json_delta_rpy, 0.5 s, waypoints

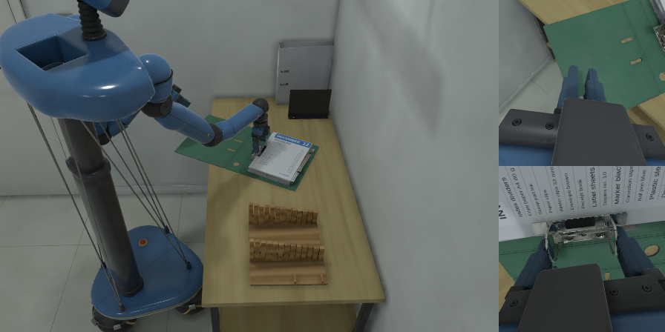R 632 -201 836, 0 0 -100, -94 -35 0, 84. L 470 133 1000, 67 -14 -73, -21 -98 -1, 13. Base. Camera -586 -1259 2155, 54 50 -67, 68 -73 1

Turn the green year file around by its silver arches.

{"right": {"position": {"x": -9.2, "y": 42.7, "z": -0.3}, "rotation": {"roll": 0.0, "pitch": 0.0, "yaw": 35.2}, "grip": 0.80}, "left": {"position": {"x": -0.1, "y": 0.1, "z": -0.2}}, "base": {"forward": -0.1, "left": 0.1, "turn_left": 0.0}}
